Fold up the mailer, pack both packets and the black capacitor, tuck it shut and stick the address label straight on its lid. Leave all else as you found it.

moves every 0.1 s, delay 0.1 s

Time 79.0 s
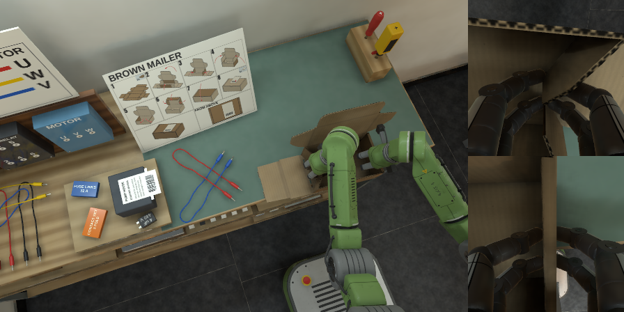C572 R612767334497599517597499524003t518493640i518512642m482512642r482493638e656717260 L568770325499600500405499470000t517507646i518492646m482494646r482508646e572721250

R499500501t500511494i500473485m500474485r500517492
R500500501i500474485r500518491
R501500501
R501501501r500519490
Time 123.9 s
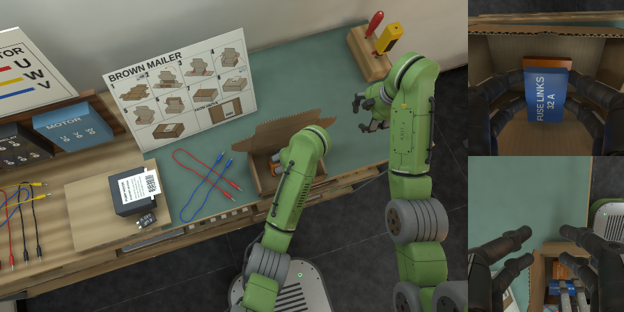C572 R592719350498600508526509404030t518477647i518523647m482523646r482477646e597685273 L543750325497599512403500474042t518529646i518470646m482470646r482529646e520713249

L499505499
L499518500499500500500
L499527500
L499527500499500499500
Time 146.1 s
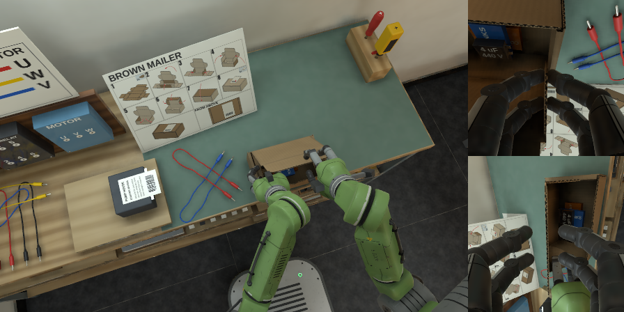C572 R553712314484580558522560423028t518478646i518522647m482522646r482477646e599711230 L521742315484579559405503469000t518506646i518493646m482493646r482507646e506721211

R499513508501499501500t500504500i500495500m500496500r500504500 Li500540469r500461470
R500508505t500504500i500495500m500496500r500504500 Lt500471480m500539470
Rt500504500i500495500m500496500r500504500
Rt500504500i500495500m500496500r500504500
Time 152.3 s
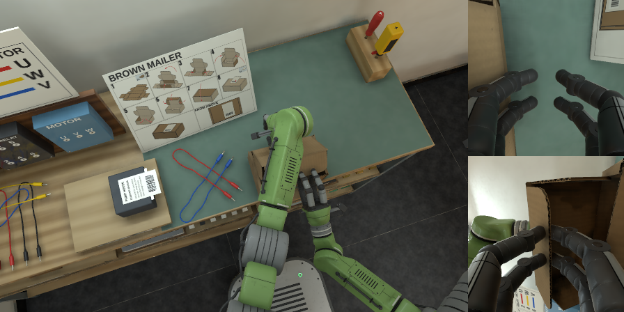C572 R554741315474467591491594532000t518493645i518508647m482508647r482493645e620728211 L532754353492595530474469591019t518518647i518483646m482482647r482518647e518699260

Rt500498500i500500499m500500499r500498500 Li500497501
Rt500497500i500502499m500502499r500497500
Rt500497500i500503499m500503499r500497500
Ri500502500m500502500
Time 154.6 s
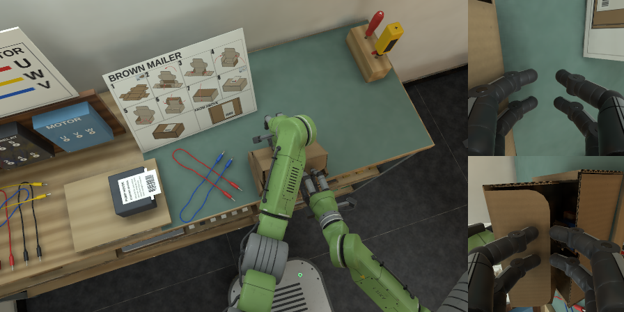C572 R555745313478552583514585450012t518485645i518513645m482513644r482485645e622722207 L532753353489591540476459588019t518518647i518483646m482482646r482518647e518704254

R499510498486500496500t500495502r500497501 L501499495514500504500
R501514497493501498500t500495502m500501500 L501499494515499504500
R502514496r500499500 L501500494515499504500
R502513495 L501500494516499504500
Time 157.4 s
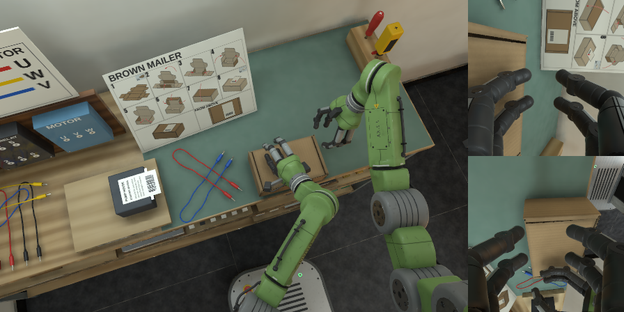C572 R569737344472594482529491405046t518469646i518531647m482531646r482469646e594695279 L527741333458550576478414546025t518518647i518476648m482478648r482518647e513721220

L449493482502475504500
L444498486504475505500
L441500488504474505500i500501500m500501500
L441500488504474505500
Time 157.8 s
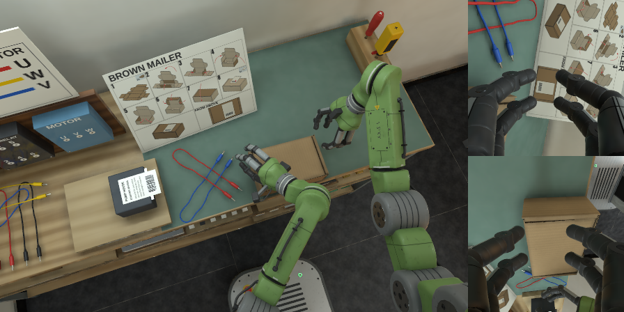C572 R569737344472595483529492405046t518469646i518531647m482531646r482469646e594695279 L506738326433546559469411534021t518518647i518481647m482481647r482518647e512720221

L441499488504475506500
L441499487504475506500
L442498486504475506500
L442498486504475505500
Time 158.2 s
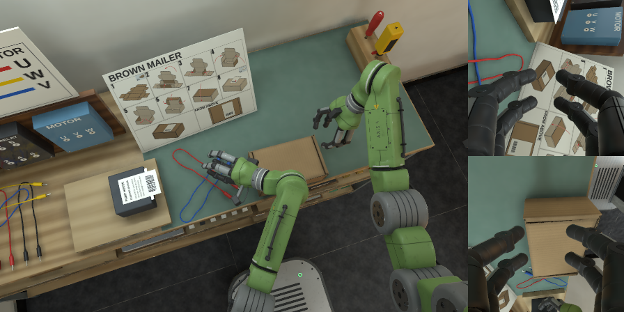C572 R569737344472595483529492405046t518469646i518531647m482531646r482469646e594695279 L481738321414538534466408518020t518518647i518481647m482482647r482518647e511720225

L443500487504475505500
L450506490504476505500
L460514492504477505500
L469522494504478505500
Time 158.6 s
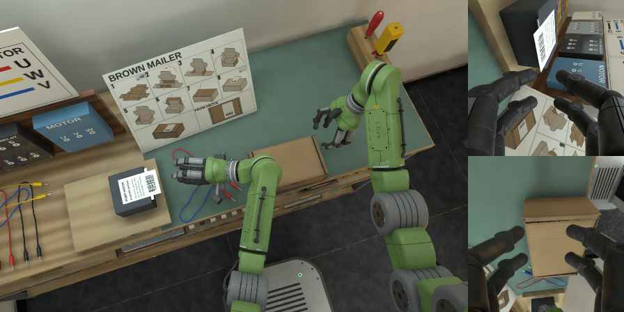C572 R569737344472595484529492405046t518469646i518531647m482531646r482469646e594695279 L462739316405532508469405504020t518518647i518482647m482482647r482518647e508719234

L478525495503481504500
L488516496502488503500
hold
hold
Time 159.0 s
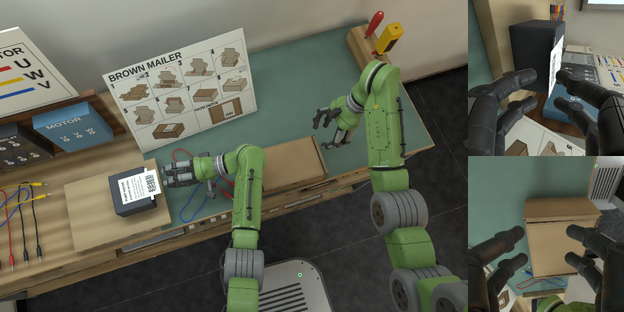C572 R569737344472595483529492405046t518469646i518531647m482531646r482469646e594695279 L452748314405525484476403492020t518518647i518481647m482482647r482518647e506715248

L500499498
hold
hold
L489500496t500498499i500503499m500502499r500498499
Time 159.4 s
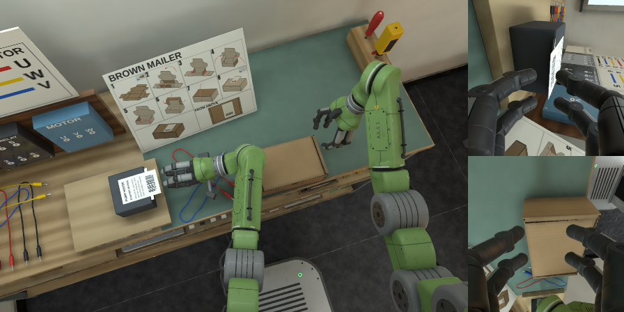C572 R569737344472595483529492405046t518469646i518531647m482531646r482469646e594695279 L452748313405525484476403492020t518518647i518481647m482482647r482518647e506715248

L479501493t500495498i500508497m500508497r500492497
L477501492t500499500i500502500m500501500r500499500
L482499494500501500500t500497500i500504499m500504499r500496499
L490499495t500501501i500499501m500499501r500501501
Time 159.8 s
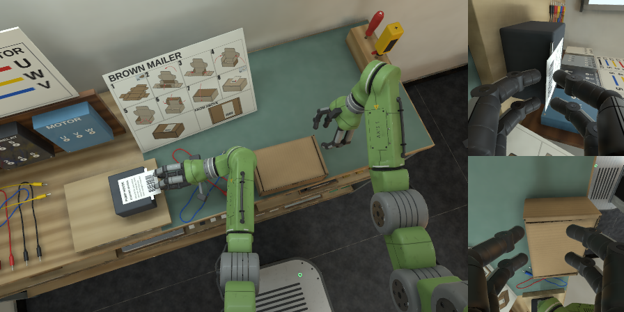C572 R569737344472595483529492405046t518469646i518531647m482531646r482469646e594695279 L444749311405526484475403492013t518515646i518486646m482486645r482514645e504717246

Lt500496501i500503501m500503501r500497501
hold
Lt500495500i500504500m500504500r500496500
Lt500494500i500505500m500505500r500495500
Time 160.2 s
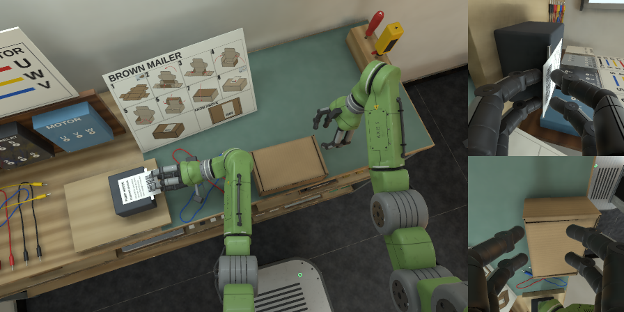C572 R569737344472595483529492405046t518469646i518531647m482531646r482469646e594695279 L443749311405526484475403492008t518512647i518488647m482488646r482512646e503717244

Lt500495500i500505500m500505500r500495500
Lt500495500i500505500m500504500r500496500
L500499499t500498500i500501500m500501500r500499500
L502493499t500495497i500505497m500506497r500495497
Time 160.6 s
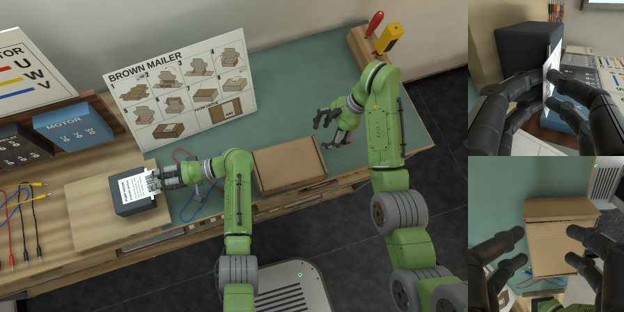C572 R569737344472595483529492405046t518469646i518531647m482531646r482469646e594695279 L443748311405526484475403492000t518507647i518492647m482492647r482508647e503717244

L504485500t500493496i500508496m500509496r500492496
L507477501t500494497r500493497
L510473502t500494498i500509497
L514470502500502500500i500509496m500508497r500493498
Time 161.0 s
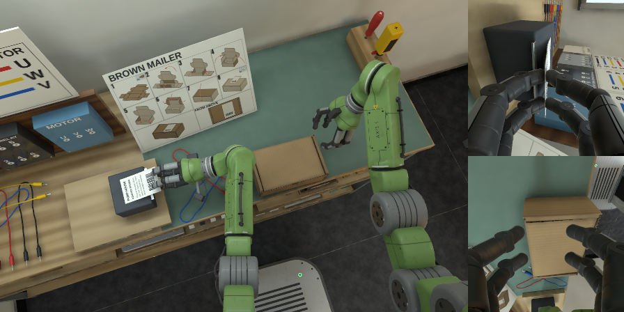C572 R568737344472595483529492405046t518469646i518531647m482531646r482469646e594695279 L445742311405526485475403492000t518505646i518493646m482493646r482506646e504717244

L520472501500505500500
L530480500500511500500e510500482
L541490500500517500500
L550497499500522500500
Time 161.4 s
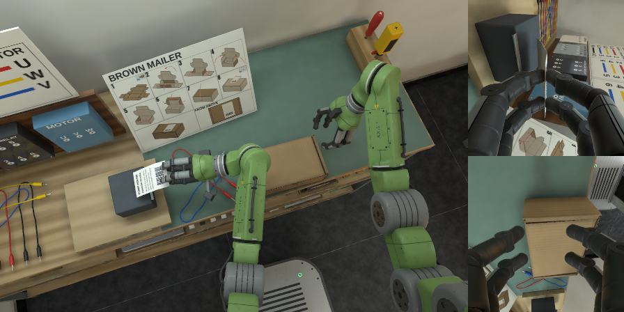C572 R569737344472595483529492405046t518469646i518531647m482531646r482469646e594695279 L455732313404527496474404495000t518505647i518493646m482493646r482506646e507716240

L555500498500525501500
L556500498501526501500
L555501499501526500500
L555501500500526500500
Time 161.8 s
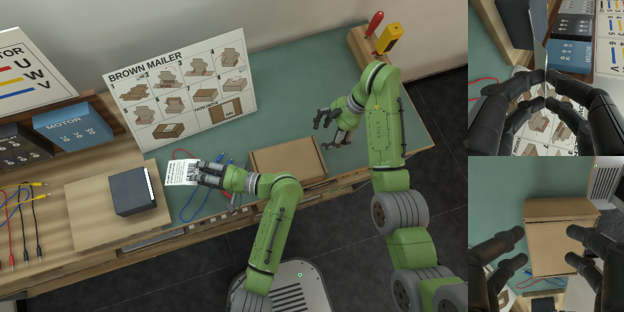C572 R569737344472595483529492405046t518469646i518531647m482531646r482469646e594695279 L478732313408526530474404504000t518505647i518493646m482493646r482506646e510720224

L555501500500526500500
L555501500500526500500
L554501500500526500500
L555501500500526500500
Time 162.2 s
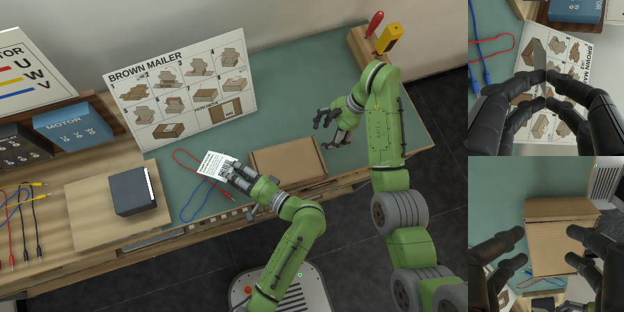C572 R569737344472595483529492405046t518469646i518531647m482531646r482469646e594695279 L501732314425526561477404514000t518505647i518493646m482494646r482506646e508722212

L555501500501526500500
L555501500501527500500
L555500500500527499500
L554500501500527499500
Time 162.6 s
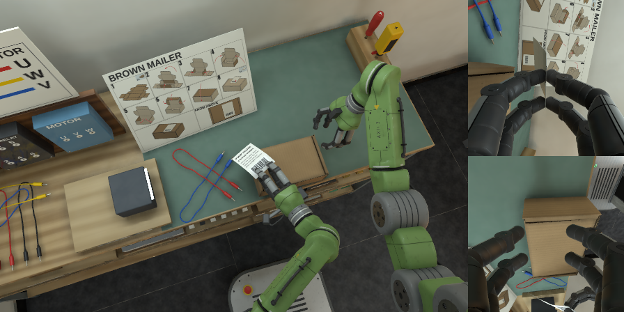C572 R569737344472595483529492405046t518469646i518531647m482531646r482469646e594695279 L525733315452525584484403520000t518505647i518493646m482494646r482506646e504723206

L553501501500526500500
L545505501500523500500
L534508502500518499500
L519515504500511499500
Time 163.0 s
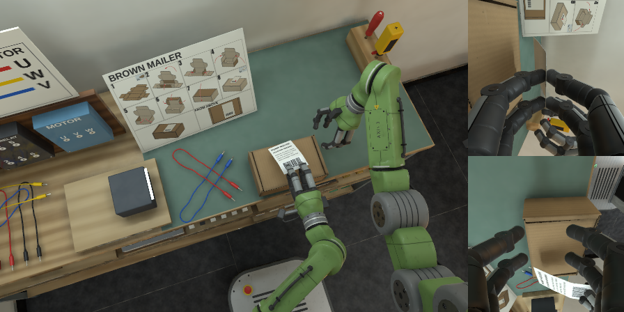C572 R569737344472595483529492405046t518469646i518531647m482531646r482469646e594695279 L546734317482526595492403525000t518505647i518493646m482494646r482506646e502723204

L507520505
L500515503500502500500
L499506501
hold
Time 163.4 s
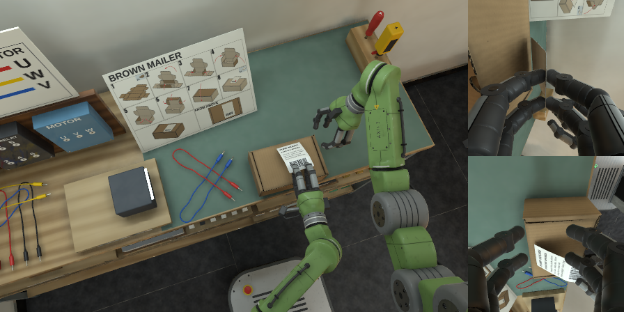C572 R569737344472595483529492405046t518469646i518531647m482531646r482469646e594695279 L549740318488526596493403525000t518505647i518493646m482494646r482506646e502724204

hold
L500505498499501499500
L500511498497502498500
L500513498491502497500
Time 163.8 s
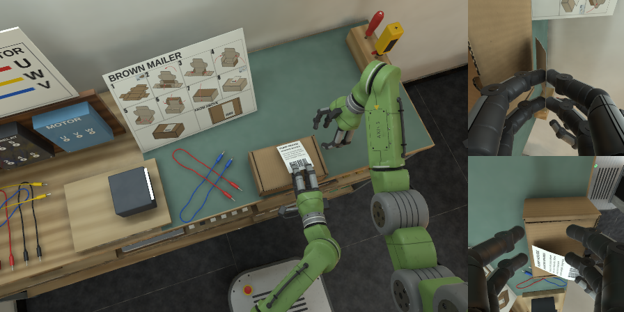C572 R569737344472595483529492405046t518469646i518531647m482531646r482469646e594695279 L549742318489527596492404526000t518505647i518493646m482494646r482506646e502724203

L500512497485501496500
L500510497482501495500
L500510498482500495500
L501506499488500496500
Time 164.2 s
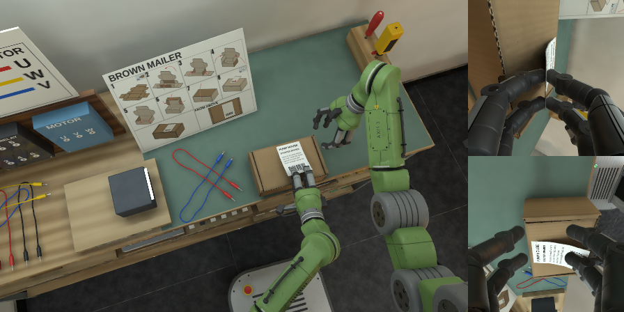C572 R569737344472595483529492405046t518469646i518531647m482531646r482469646e594695279 L549747317493547588487412546000t518505647i518493646m482494646r482506646e503723204

hold
hold
hold
hold
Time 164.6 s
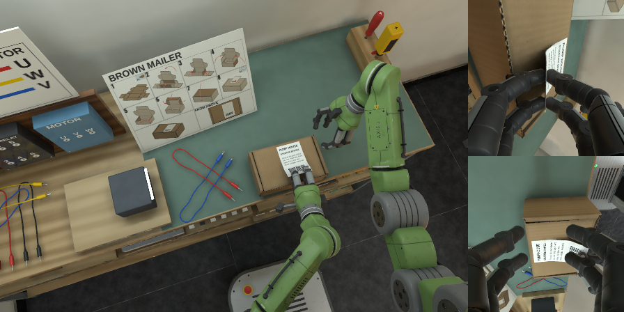C572 R569737344472595483529492405046t518469646i518531647m482531646r482469646e594695279 L550749317494553584485416552000t518505647i518493646m482494646r482506646e504722205

R490502496499500500500t500502500i500497500m500497500r500503500
R479505493499500501500t500508500i500492500m500492500r500508500
R474507492499500502500t500512500i500488500m500488500r500512500 Li500508497m500508496r500492496
R474506492499499502500t500512500i500488500m500488500r500512500
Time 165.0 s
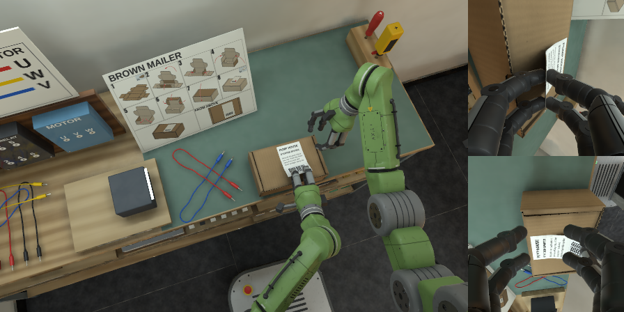C572 R565738343472594482529491405040t518472646i518528647m482528646r482472646e592696279 L550749317494553584485416552000t518505647i518493646m482494646r482506646e504722205

R474506493499499502500t500503499i500495499m500495499r500505499
R474506493499500502500t500513496i500481493m500481493r500519493
R475507492499500502500t500503500i500497500m500497500r500503500
R476508492499500502500t500509497i500487495m500487495r500513495
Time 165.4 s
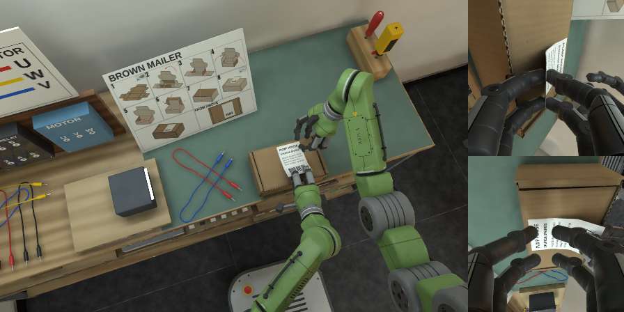C572 R552741340469593480530490405007t518487644i518510643m482510643r482490643e588700279 L550749317494553584485416552000t518505647i518493646m482494646r482506646e504722206

R481510494499500502500t500497502i500506503m500506503r500494503
R488513496
R494514497
R498513498
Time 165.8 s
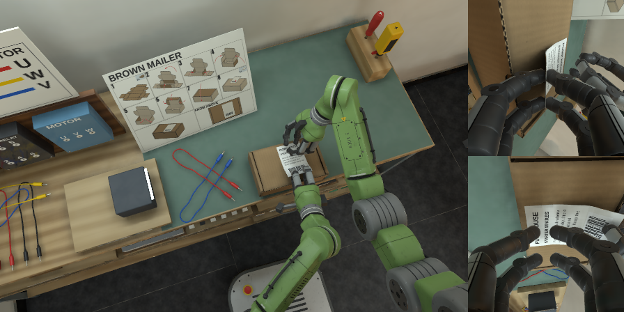C572 R545747338468592479530489405011t518486646i518513646m482513646r482487646e586703278 L550749317494553584485416552000t518505647i518493646m482494646r482506646e504722206

R500510499
R501508499 Lt500496498i500506498m500506497r500494497
R501506499 L500499499t500499499i500502499m500502499r500498499
L499498499t500501500i500499500m500499500r500501500
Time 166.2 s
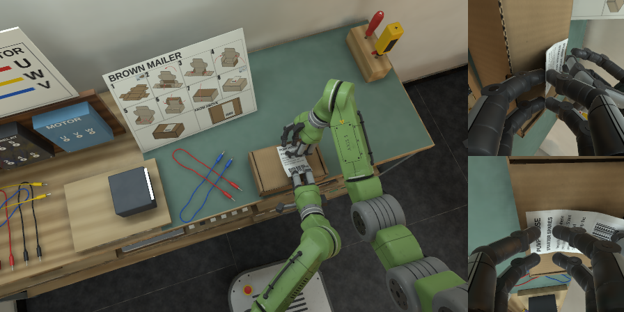C572 R545750338467592480530490405011t518487645i518515646m482515646r482485646e586706278 L550749317494553584485416552000t518506647i518493646m482493646r482506646e504722206

R501504498499500500500t501497502 Lt500501500i500498500m500499500r500501500
Rt501496502 L500498500499500500500t500502500i500498500m500498500r500502500
Rt501495502 L500498499t500502500i500497500m500498500r500503500
Rt501494503 L501497498t500506500i500494500m500495500r500506500
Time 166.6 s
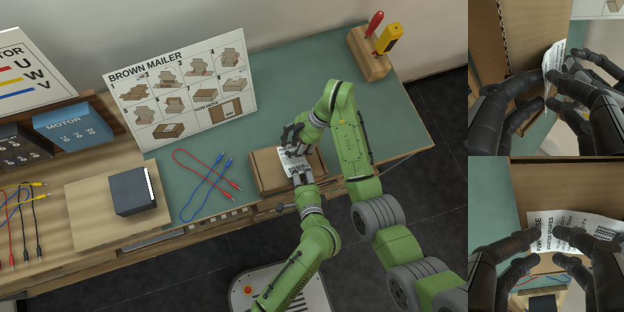C572 R545750338467592480530490405011t518488645i518515646m482515646r482485646e586706278 L549748317494554584485416553000t518508647i518492646m482491646r482508646e504722206

L502498493501500501500t500507500i500491500m500494500r500506500
Rt501493503 L503498488i500492499r500505500
L504499481501500501500
R501504497500500499500t501490504 L503498477502500500500
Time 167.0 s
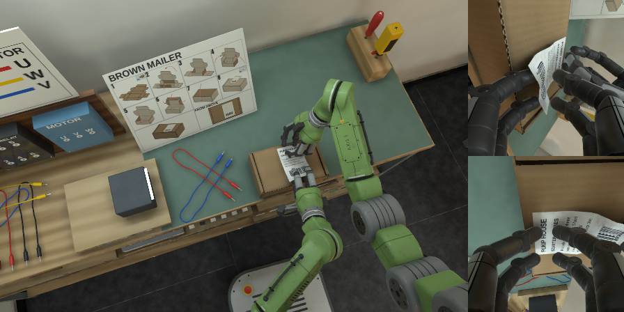C572 R545750338467592479530490405010t518489645i518515646m482515646r482485646e586706278 L550748315494553585486416552016t518515647i518482647m482485647r482514646e503722205

R499506497505500491500t501490504 L497496471504500501500
R497508496510501482500 L488493468505500501500t500503500i500497500m500497500r500504500
R496509496514502476500t501490503 L476488469504500501500t500509500i500491500m500491500r500509500
R497507496513502477500t501489504 L466484472t500512500i500486499m500488500r500512500
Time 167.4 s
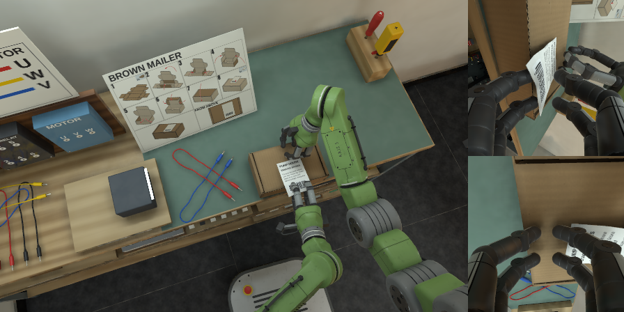C572 R544751337483598489528495404012t518487646i518515646m482515646r482485646e583706275 L548745302494548587487413547021t518517647i518479646m482483647r482517646e496721198

R500500495508501485500 L459481475i500486499
R503492492 L456480477499499500500
R507492483 L456480477i500495500e475488460
R509496474t500505498e510495476 L460480477499500500500i500499501m500499500r500501500e482493460
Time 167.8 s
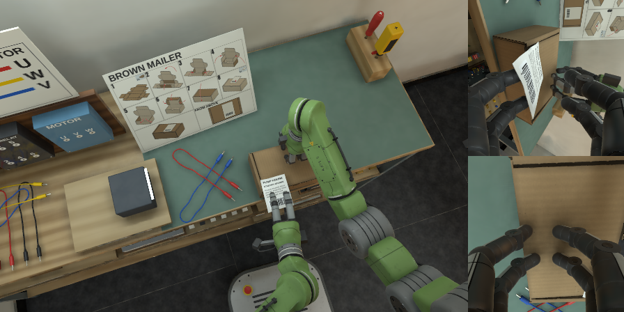C572 R545750335500600500526500403022t519477650i518515646m482515646r482485646e579707270 L530738292494549587487413548046t518528647i518465645m482473647r482527646e483716185

R506503478t499507497e509496481 L474487483i500501501
R502505490t499507497e504499492 L490493493i500503501
R501510498e501504498 Li500504501
R501510501500500500500 Li500504500
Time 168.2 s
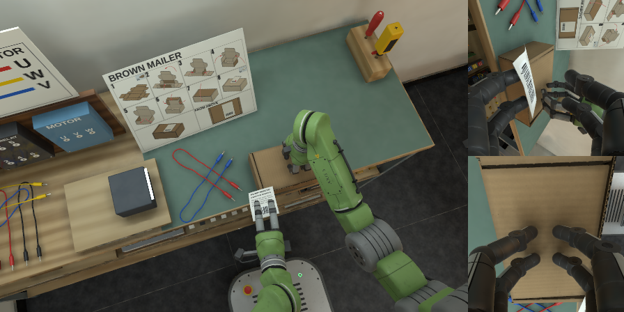C572 R547751328500600500526500404015t518484647i518515646m482515646r482485646e582706263 L521733286494549587487413548046t518528647i518466646m482472647r482528646e478714173

Li500504500
Rr500499501 Li500504500
R502496495t500498501
R503489491t501497502r500498502 Li500502500
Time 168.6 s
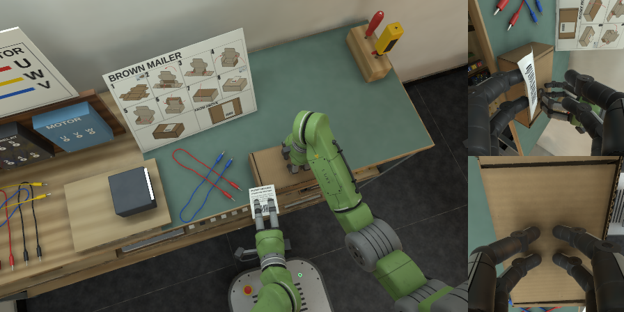C572 R546752329500600500526500404013t518486646i518515646m482515646r482486646e582707262 L521733287494549587487413548041t518528647i518470647m482472647r482528646e478714173

R505490482t500499501r500499501
R508497475
R507504480
R503507491
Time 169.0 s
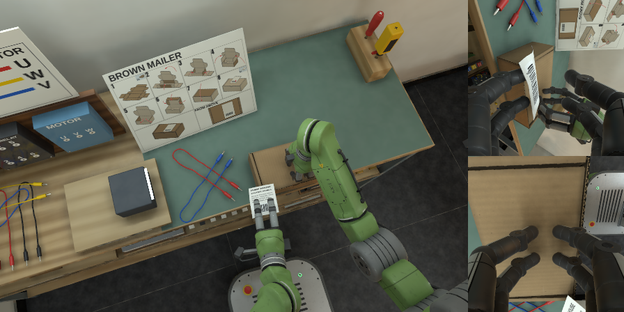C572 R549750321500600500526500404014t518485647i518515646m482515646r482484647e584707257 L521733287494549587487413548040t518528647i518471647m482472647r482528646e478714173

R500510498r500501499
R500509500
hold
R501505498
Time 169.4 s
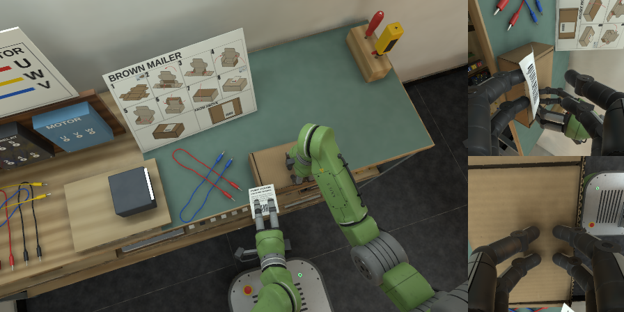C572 R549752321500600501526501404013t518486646i518515646m482515646r482486646e585709255 L521733287494549587487413548040t518528647i518471647m482472647r482528646e478714173

Rr500498501
hold
Rt500498501 Li500499500
Rr500498501
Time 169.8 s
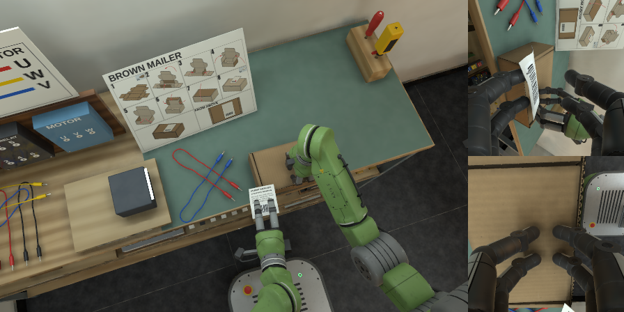C572 R549752321500600501526501404013t518486646i518515646m482515646r482486646e585709255 L521733287494549587487413548040t518528647i518471647m482472647r482528646e478714173

hold
Rt501497501r500497501
hold
L501500501
hold
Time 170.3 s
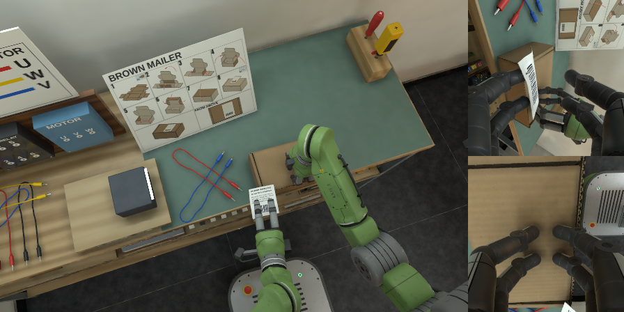C572 R549752320500600501526501404013t519486646i518515646m482515646r482486646e585709255 L521733287494549587487413548041t518528647i518471647m482472647r482528646e478714173

Rr500497502
Rt500497502
hold
R502497499
R502485500
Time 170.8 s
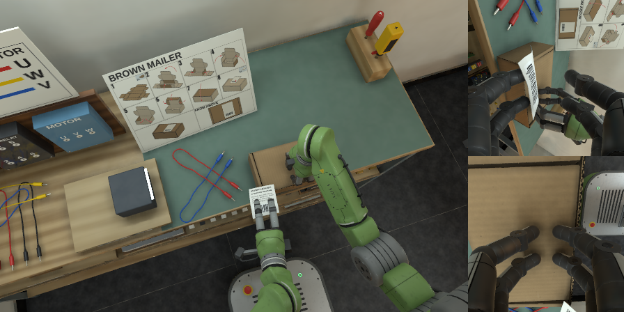C572 R549752320500600501526501404013t519486646i518515646m482515646r482486646e585709255 L522733287494549587487413548041t518528647i518471647m482472647r482528646e478714173

R509474505501500500500t500493500i500505500m500505500r500493500
R521471509503500501500t500490499i500511500m500511500r500490499
R534475511505500501500t500490499i500512500m500512500r500490499
R542476514506500502500
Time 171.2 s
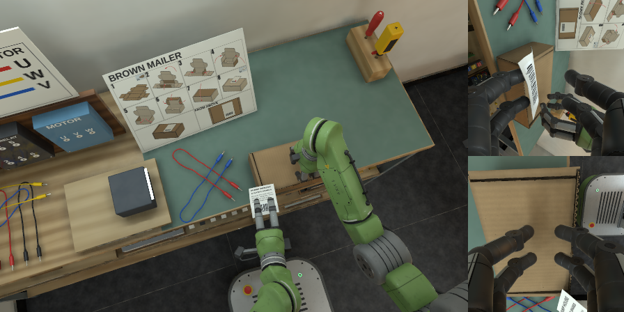C572 R553744322499600502526502404026t519477647i518520646m482520646r482479647e586705255 L521734288494549587487413548041t518528647i518471647m482472647r482528646e478714173

R546477516507500502500
R547478517507500501500 Li500501500
R546478516507500501500
R546477517508500501500t500501500
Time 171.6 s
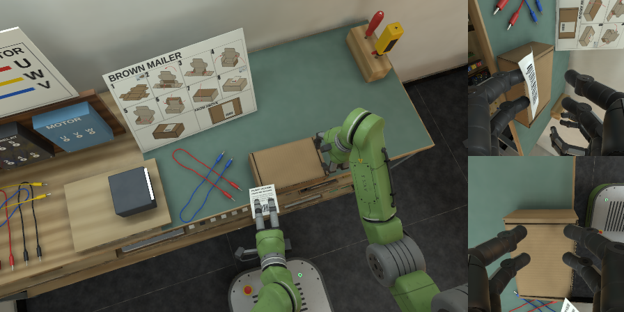C572 R571735329496599512526512404040t519471647i518528646m482528646r482472647e592703254 L522733287494549587487413548041t518528647i518471647m482472647r482528646e478714173

R536482513506500501500 L500500499
R518491506503500500500
hold
R500500499
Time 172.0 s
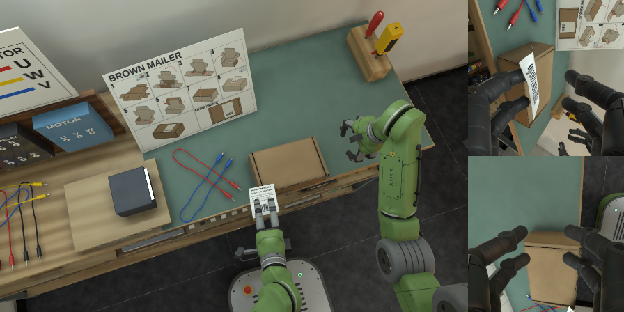C572 R585728335494598519526520406040t519472647i518528646m482528646r482472647e596701255 L522734287494549587487413548040t518528647i518471647m482472647r482528646e478714173

Li500499499
L506500504502497502500t500494500i500500499m500506500r500495500
L517499512507492506500t500488500i500500501m500511500r500489500
L526497520510490508500t500489500i500499501m500512500r500488500
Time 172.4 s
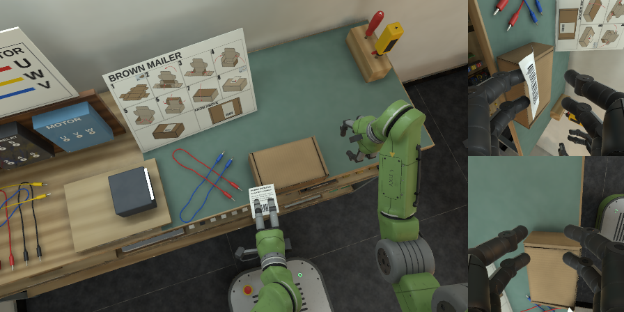C572 R585728335495598520526520406040t519472647i518528646m482528646r482472647e596702254 L522734288492549587487413547039t518526647i518471646m482473647r482527646e478715175

L529498524510490507500t500500499i500504500m500502499r500499499
L528500525508492505500t500501498i500509498m500502498r500499498
L528502526507496504500r500500498
L527505527505498502500t500494498i500510498m500507498r500493498
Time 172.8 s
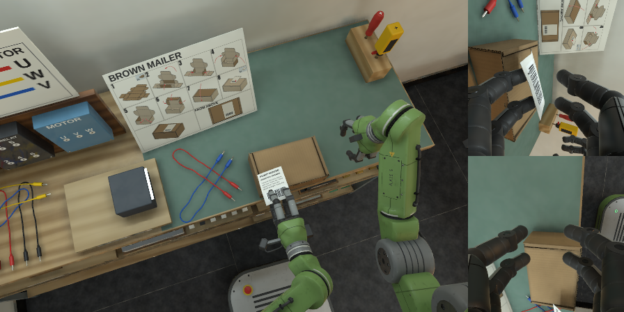C572 R585728335495598520526520406040t519472647i518528646m482528646r482472647e596702254 L532733298476535591490406534029t518519646i518475646m482482646r482519646e488723193

L526506528504500501500t500494499m500506499r500494499
L524507528503501501500
L522507527503501501500i500503500r500497500
L518510522t500498500i500503500m500502500r500498500
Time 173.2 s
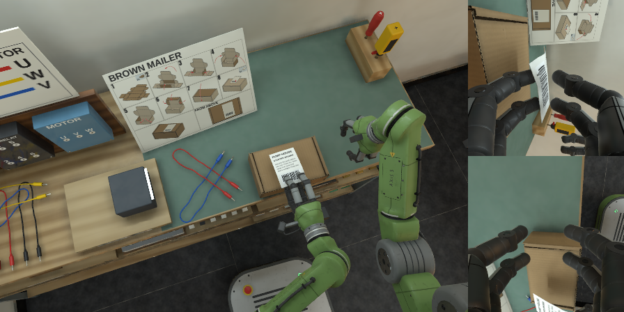C572 R585728335495598520526520406040t519472647i518528646m482528646r482472647e596702254 L543735310473528592492404527013t518513644i518484644m482488644r482513644e501726203

L511514513501500500500m500502500r500498500
L505516506t500498500i500502500m500502500r500498500
L501516502500501500500t500498500i500502500m500502500r500498500
L499515499t500498500i500502500m500502500r500498500
